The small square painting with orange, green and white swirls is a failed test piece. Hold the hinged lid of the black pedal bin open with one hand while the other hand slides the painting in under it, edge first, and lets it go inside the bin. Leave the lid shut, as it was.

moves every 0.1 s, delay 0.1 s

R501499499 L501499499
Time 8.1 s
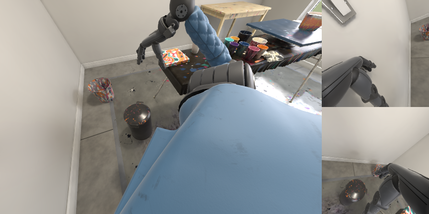C552 R490565361500600500409500540096t517487622i529606624m506607625r482607621e571567349 L359547192500600500591500460096t517513622i529394624m506393625r482393621e414537122

Rt507504501i500503499m500501500
Rt537526501i501512494m500509498r500504499
Rt558556488i503527483m500525493r499513495
Rt551581468i504532476m500533487r497527485
Rt511588454i503524481m500530484r497530480
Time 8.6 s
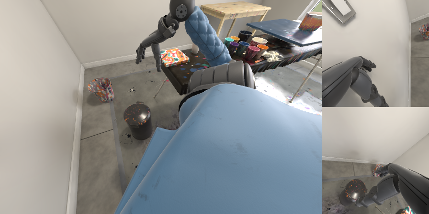C552 R490565361500600500409500540084t566523619i531622615m506625621r481616618e571567349 L359547192500600500591500460096t517513622i529394624m506393625r482393621e414537122

Rt483565463m500521484
Rt481531482i501505495m500509491r499510491
Rt488509496i500499500m500502497
Rt498501500i498482510m500489508r500497503
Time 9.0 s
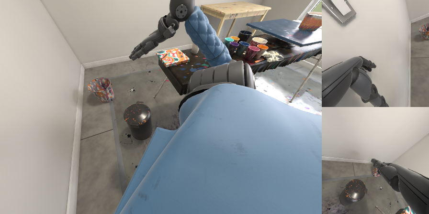C552 R490565361500600500409500540029t564600576i533640600m506650604r478642600e571567349 L359547192500600500591500460096t517513622i529394624m506393625r482393621e414537122

Rt502498502i496459512m500465515r502478513
Rt504496503i495450502m500448509r504454513
Rt501497503i497462494m500451498r505451504
Rm500471493r503463495
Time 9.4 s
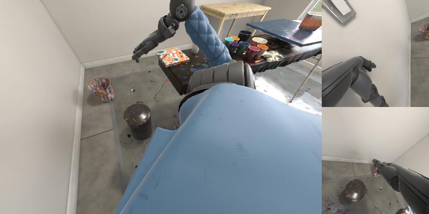C552 R490565361500600500409500540000t565598578i529600612m506615619r481618613e571567349 L359547192500600500591500460096t517513622i529394624m506393625r482393621e414537122

Rt500499501
Rt502498500i500498499m500496498r501493497
Rr500496497
R500503502500502501500 L505500506501502501500
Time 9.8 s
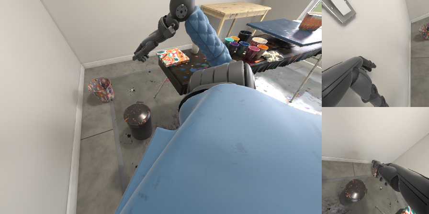C552 R490565361500600500409500540000t566596579i527581605m506586611r484581607e571567349 L359547192500600500591500460096t517513622i529394624m506393625r482393621e414537122

R499511506500505501500 L510503515502505501500
R498521510500509502500 L517508527504508502500
R497529513501513503500 L523511537505511503500
R496534515501516503500 L527512541506512504500
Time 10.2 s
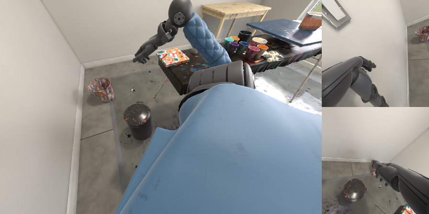C552 R488572365498600500413498550000t567595579i527581605m506585611r484579605e573571345 L364550201498600504587504451096t517513622i529394623m506393625r482393621e413539123

R495536517500516503500 L527513543506513504500
R495536517501516504500 L527513543506514503500
R495536517501516504500 L527513543506513503500e491509514
R496536517501516504500 L528513543507513503500
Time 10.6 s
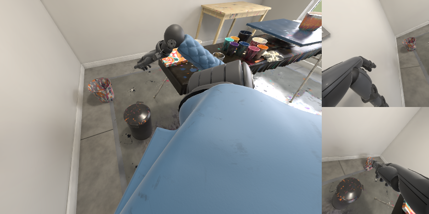C552 R486588372493600502428494569000t567595579i527581605m506585611r484579605e575577339 L376556220494599513575513436096t517513622i529394623m506393625r482393621e410543128

R496536517501517504500 L528513543507514504500
R495536516501517504500e495512494 L527514543506513504500
R494536516501516503500 L526513543506513503500
R495536517501516503500 L526513543506513503500
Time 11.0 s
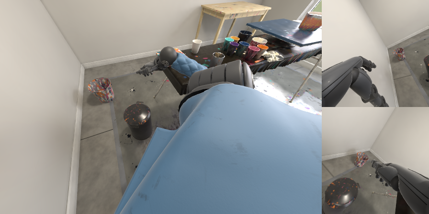C552 R483605380489599505448490585000t567595579i527581605m506585611r484579605e574583336 L388562240493597524560523424096t517513622i529394623m506393625r482393621e405550137

R495535517501516504500 L527513543506513504500
R495535517500516504500 L527514543507513504500e493517529
R495536516500517504500 L527513543507514503500
R495536516501517504500 L526513542506514503500
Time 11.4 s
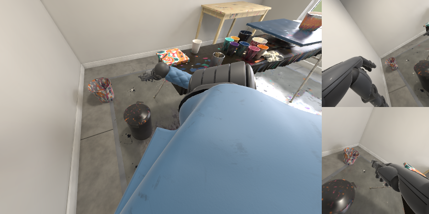C553 R481621388486599508471488595000t567595579i527581605m506585611r484579605e567592332 L399569259494594534543534416096t517513622i529394623m506393625r482393621e402557150

R495535516501516503500 L526513542506513504500
R495535516501516503500 L526513543507513504500
R495535516501516504500e473519490 L526513543507513504500
R495535516501516504500e471517492 L526514542506513503500
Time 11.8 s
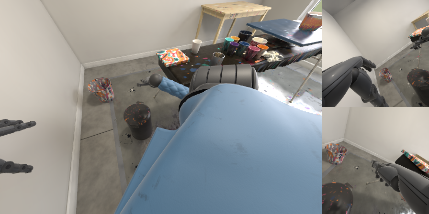C553 R478638396483598513496487599000t567595579i527581605m506585611r484579605e556602327 L411575279497590544523543413096t517513622i529394623m506393625r482393621e402566166

R495534516501516503500 L526513542506513503500
R495530513501513503500 L523511536506511503500
R496522509501510502500 L518508528505508503500
R498511505501506501500 L511504516503505502500
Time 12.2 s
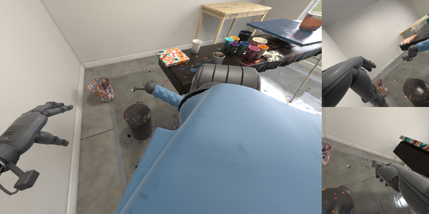C553 R476652402482597517518486597000t567595579i527581605m506585611r484579605e544607323 L422580296501586551505551414096t517513622i529394623m506393625r482393621e405571179

R499503501 L504501505
R501499499500501500500
hold
hold
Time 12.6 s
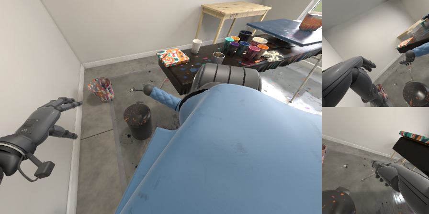C553 R476655403482597518522486597000t567595579i527581605m506585611r484579605e543608323 L423581299502585552502552415096t517513622i529394623m506393625r482393621e405571180

hold
hold
R501496499 L501497498e498495499
hold
L501498498
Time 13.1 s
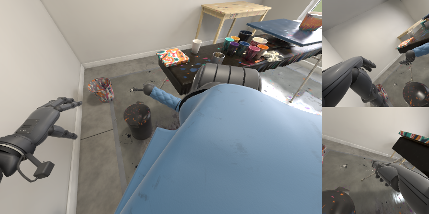C553 R476654403482597518522486596000t567595579i527581605m506585611r484579605e543608323 L423581299502585552502552415096t517513622i529394623m506393625r482393621e404570180

hold
hold
hold
R500501499e496505498 L500502499e500507501
R500507499e492514493 L500508499e501518502
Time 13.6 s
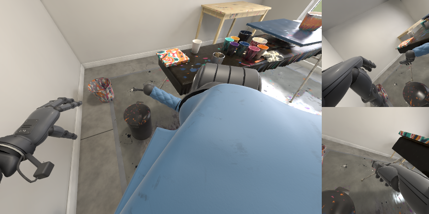C553 R476654403482597518522486596000t567595579i527581605m506585611r484579605e543608323 L424581299502585552502552415096t517513622i529394623m506393625r482393621e404571180

R500514499e490522490 L500515499500500499500e500527504
R501519499500500500500e490526490 L500519499e499532504
R501523499e489528490 L500523499e500536504
R500524499e488528490 L501525500e500536504
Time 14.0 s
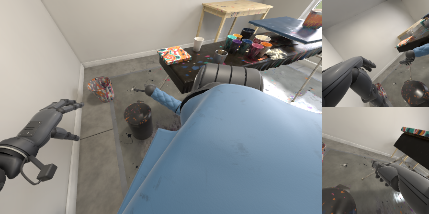C553 R479655402483597518522486597000t567595579i527581605m506585611r484579605e542612317 L427582298503585552502552415096t517513622i529394623m506393625r482393621e408578180

R500521499e490526492 L501522499e499533504
R501519500e492524495 L501519499e498530504
R501518500e493523496 L500519499500500500500e497529504
R500519499e492524495 L500519499e497529504
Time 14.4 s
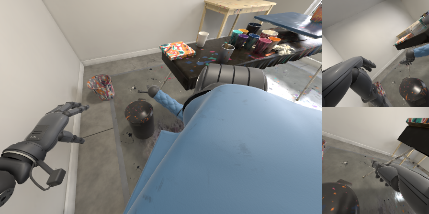C553 R484656400482597518522486597000t567595579i527581605m506585611r484579605e544614311 L431583296503585552502552415096t517513622i529394623m506393625r482393621e412583179

R500518499500500500500e493523496 L501518499e496528505
R500518499e493523496 L501518499e497528505
R501518499e492523495 L501518499e497529505
R501518499e492523495 L501519499e497529505
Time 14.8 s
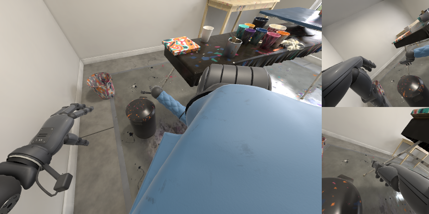C553 R489656397483597518522487597000t567595579i527581605m506585611r484579605e546614307 L436583293503585552502552415096t517513622i529394623m506393625r482393621e416586179

R500518500e492523496 L501519499e497529505
R500517499e492523497 L500517499e497529505
R501517499e492523496 L501517499e497529506
R500517500e491523495 L501518499e498529506
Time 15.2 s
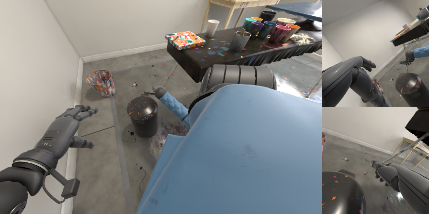C553 R495655395483597518522486597000t567595579i527581605m506585611r484579605e549614302 L442582291503585552502552415096t517513622i529394623m506393625r482393621e420589179

R500518499e490523495 L501518499e499530506
R500516500e490523494 L501516499e499529506
R500512500e489523494 L502512498e498527508
R500506500501500501500e489518494 L502507498500500501500e499521508
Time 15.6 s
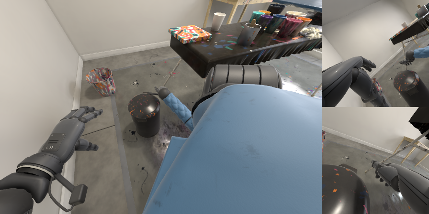C553 R500653393482597518522487597000t567595579i527581605m506585611r484579605e551615297 L447580289503585552503552415096t517513622i529394623m506393625r482393621e425592180

Re490510495 Le501511505
R500497499
hold
hold
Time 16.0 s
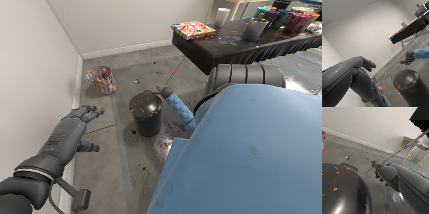C553 R501650392481597518522486596000t567595579i527581605m506585611r484579605e550614295 L449578288502585552502552415096t517513622i529394623m506393625r482393621e427592181

hold
R502509498e505498503 L501500501
R503519497e511497505 L502500502
R501526497e511496509 L503500503501501500500
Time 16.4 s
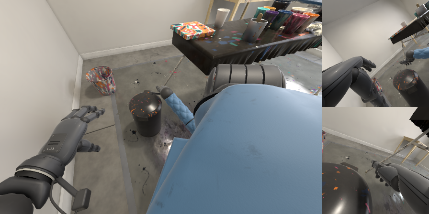C553 R502652392482597518522486597000t567595579i527581605m506585611r484579605e551614295 L449578288502585552502552415096t517513622i529394623m506393625r482393621e427592181

R496529497500500500500e503498508 L503501504
R492522495e494501504 L504501506
R489512494e493501503 L505502507
R489503493e497500504 L505502507500501501500
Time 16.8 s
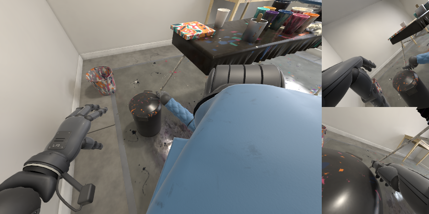C553 R499665390482597518522486597000t567595579i527581605m506585611r484579605e553613297 L451579291502585553501553415096t517513622i529394623m506393625r482393621e428593183

R492495494501500500500e500499503 L506503509
R496486495504500499500e502500498 L507503510501501500500
R497476496508498499500e505500494 L507503510501501500500
R497468494512497499500i500497499e513497496 L507503510501501500500
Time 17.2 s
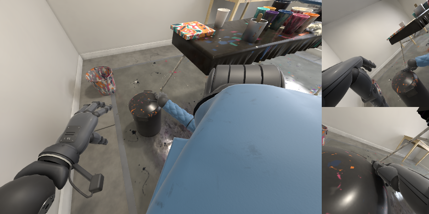C553 R497662388483596522522482596000t567595579i527584605m506585611r484579605e555613297 L453581295503585553500553415096t517513622i529394623m506393625r482393621e430593187

R498463492515498499500i500496499e516496495 L507503511
R497461488517497498500e515497491 L507503511501501501500
R497460485517497498500i500495499e517495492 L507503511
R497461480517497498500e515496489 L507504511501501500500
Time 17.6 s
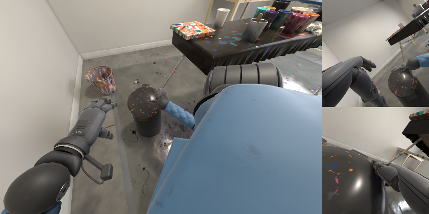C553 R497647386485590542519461590000t566595579i527583605m506585611r484579605e563610293 L456583300503584554498554416096t517513622i529394623m506393625r482393621e432594191

R497463477518497498500e515495490 L508503511501502500500
R497467473518497498500i500496498e516494492 L507504510
R497469470518497498500e514495489 L507503511
R497472468518497498500t501500501e513494493 L507503511501501500500
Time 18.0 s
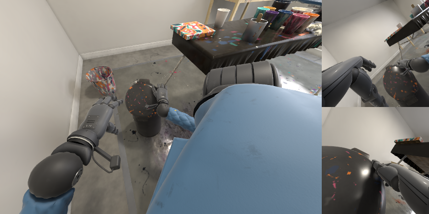C553 R496632377485576563515439578000t566595579i527581605m506585611r484579605e570608289 L459585305504584554496554416096t517513622i529394623m506393625r482393621e435594195

R497476465517498497500e512494494 L507503511
R497480463517498497500e508496490 L507503511501501501500
R497483461518498497500t503497501e505498488 L507504511
R497488460517498497500e505498497 L507503511500501500500
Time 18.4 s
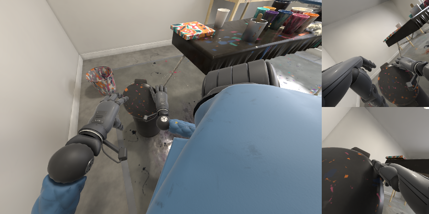C553 R494622363484558580511420559000t566596579i527580605m506585611r484579605e575606285 L462587311504583555495555417096t517513622i529394623m506393625r482393621e437595199

R498491460516498497500t504497501e503498501 L507503510500501500500e498495508
R501492466514499497500t501499501e503498497 L507502510501501500500e495492506
R505491474511500498500 L506502509501501500500e496493506
R512487487507503498500t498500500 L506502508e497494506
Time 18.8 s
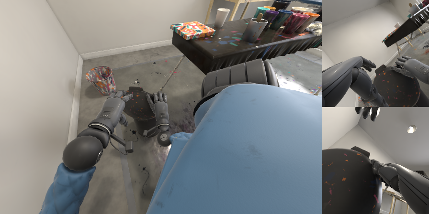C553 R494617348483539591506409540000t569594580i527579604m506585611r484579605e577604284 L465589316505583555494556417096t517513622i529394623m506393625r482393621e436592202

R519481500504506498500i500501500 L505502507501501501500e497494505
R524475511503510497500t499501499i500503501 L504500506e496494504
R525472517503513496500 L503501504e495494504
R522475516503513497500 L503500503e495493503
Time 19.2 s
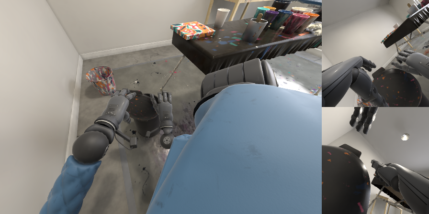C553 R501610348492534594507406534000t567594580i527579604m506585611r484579605e580602282 L467590319505583556492556418096t517513622i529394623m506393625r482393621e435590204

R517481512503510498500 L502500502e496494502
R509489506502506499500
L500499500
hold
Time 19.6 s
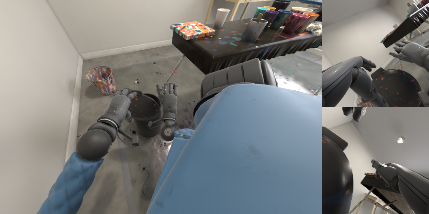C553 R509602354507531595508405530000t567595579i527581604m506585611r484579605e580602281 L468591320505583556492556418096t517513622i529394623m506393625r482393621e434588205

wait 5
R500499499
hold
hold
hold
Rt502497502i500501503
Rt511479514i500506511m500503503r500501502
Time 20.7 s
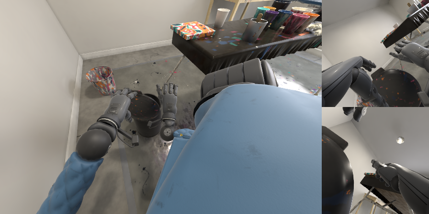C553 R509602354507530595508405530000t567595579i527581604m506585611r484579605e580602281 L468591320505583556492556418096t517513622i529394623m506393625r482393621e434588205

Rt506448533i501517518m500509509r499508508
Rt479421541i502523514m500516512r499518514
Rt442415529m500516509r498520512
Rt450443512i500504502m500509504r499516507
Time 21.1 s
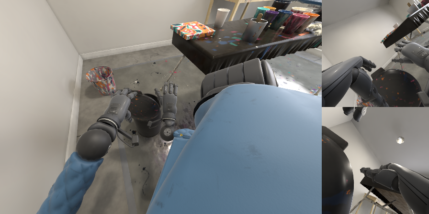C553 R509602354507530595508405530051t565533618i529603623m506599622r483593617e580602281 L468591320505583556492556418096t517513622i529394623m506393625r482393621e434588205

Rt466469499i500499501m500506502
Rt487487497i500501500m500503501r500504501
Rt493494498r500503500
Ri500501500
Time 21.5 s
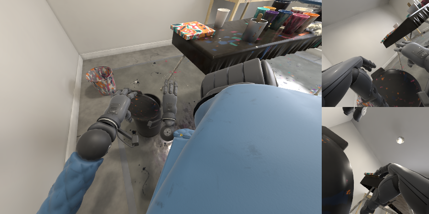C553 R509602354507530595508405530096t519489623i529606623m506607625r482605621e580602281 L468591320505583556492556418096t517513622i529394623m506393625r482393621e434588205

R502496501t498505501i499491501m500496500r500497500 L501498502
R506489508501500502500t499512502i499485502m500490500r501490500 L501499511500501500500e495488509
R511481516501500505500t500516502i499487501m500488500r501489500 L501499521e492478518
R517472523500500507500t500514500i499488500m500488500r501489500 L502500531500501500500e495472526
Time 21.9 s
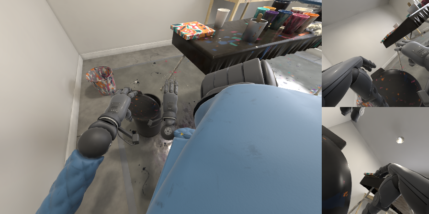C553 R510599356507530595510405529085t517495624i528595625m506600625r483599621e582601283 L468591324505583556492556418096t517513622i529394623m506393625r482393621e433583210

R521467528500501508500t500510500i499489500m500488500r501489500 L502503535500501500500e499471529
R520466531501502507500t500509500i499491500m500488500r501489500 L502507530e503477524
R516469532502504505500i500496500m500494500r501490500 L501511520e505486516
R509473532502509501500i500498500m500495500r500496500 L501514508e503495507
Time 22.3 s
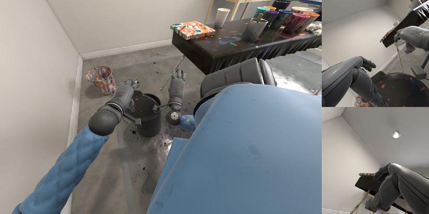C553 R519586369505530595521406529058t517510624i527582625m506585625r484586621e585598290 L469594337506583555491556418096t517513622i529394623m506393625r482393621e434573220

R502479533503513497500t500502500i500498500m500499500r500497500 L500515499e501503499
R496483534503516495500t500498500i500499500r500499500 L500511492
R495484534503517494500t500501500i500499500m500499500 L500505487
R495483534503516494500t500508499i500495499m500496499 L499501483
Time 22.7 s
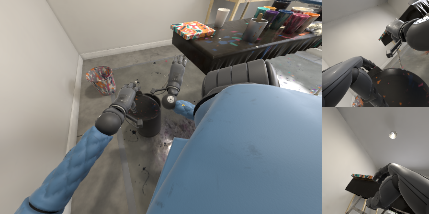C553 R520578384526526593522405521054t517511624i527581625m506583625r484582621e570605302 L469599337506583556491556418096t517513622i529394623m506393625r482393621e433576217

R495484535503516494500t500501500i500500499m500498500e462504536 L499500483
R495484535503516493500i500502500 L499499486
R495484535503516493500 L499500490
R495485535503516494500 Li500503501
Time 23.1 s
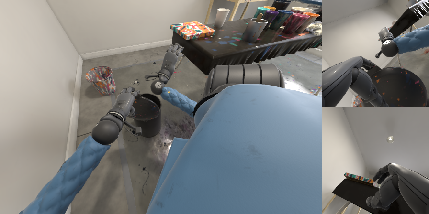C553 R519572400550518584516402512051t517513624i527580625m506581625r484582621e554606318 L468600331506583556491556418096t517513622i529391622m506393625r482393621e431578213

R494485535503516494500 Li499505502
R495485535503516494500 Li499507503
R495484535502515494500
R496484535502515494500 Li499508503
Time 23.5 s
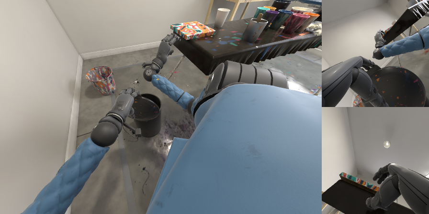C553 R517565415571509569508400504052t517513624i527581625m506581625r484582621e538600332 L468600330506583556491556418096t517513622i530390622m506393625r482392621e431578213

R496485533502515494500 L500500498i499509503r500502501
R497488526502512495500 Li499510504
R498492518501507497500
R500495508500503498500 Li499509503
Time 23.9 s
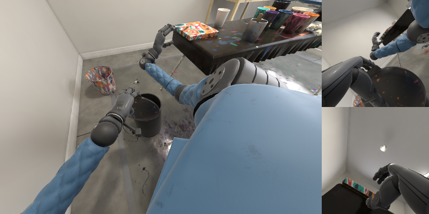C553 R516560428585501553501400500052t517513624i527581625m506581625r484582621e526590342 L468600330506583556491556418096t517513622i529391622m506393625r482393621e431578212

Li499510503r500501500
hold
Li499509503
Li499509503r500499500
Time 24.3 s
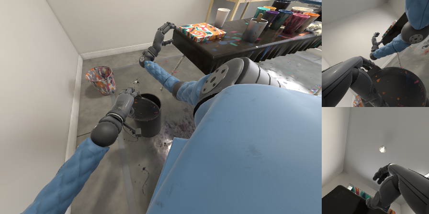C553 R516559429585500552499400501052t517513624i527581625m506581625r484582621e526590342 L468599330506583556491556418096t517513622i529393623m506393625r482394621e431578212

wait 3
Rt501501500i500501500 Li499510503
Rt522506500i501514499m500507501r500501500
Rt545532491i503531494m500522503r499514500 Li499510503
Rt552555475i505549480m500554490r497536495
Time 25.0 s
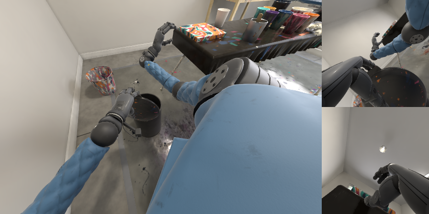C553 R516560429585500552499400501056t540521624i528596624m506590627r484585622e526590342 L468599330506582556491557418096t517513622i529394623m506393625r482393621e431578212

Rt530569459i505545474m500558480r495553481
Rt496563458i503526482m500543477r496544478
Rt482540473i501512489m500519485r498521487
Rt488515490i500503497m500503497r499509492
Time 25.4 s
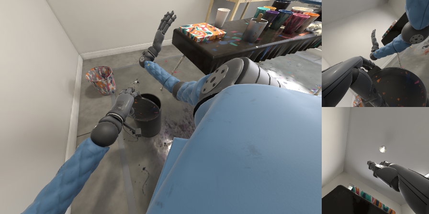C553 R516560429585500552499400501030t566598577i533639600m506649605r479639602e526590342 L468599330506582556491557418096t517513622i529394623m506393625r482393621e431578212

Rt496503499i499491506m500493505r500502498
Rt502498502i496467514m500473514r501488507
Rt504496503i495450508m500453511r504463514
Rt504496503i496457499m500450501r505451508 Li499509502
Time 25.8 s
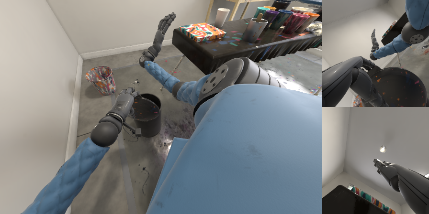C553 R516560429585500552499400501000t563599577i530607612m506621619r480625610e526590342 L468599330506582556491557418096t517513622i529394623m506393625r482393621e431578212

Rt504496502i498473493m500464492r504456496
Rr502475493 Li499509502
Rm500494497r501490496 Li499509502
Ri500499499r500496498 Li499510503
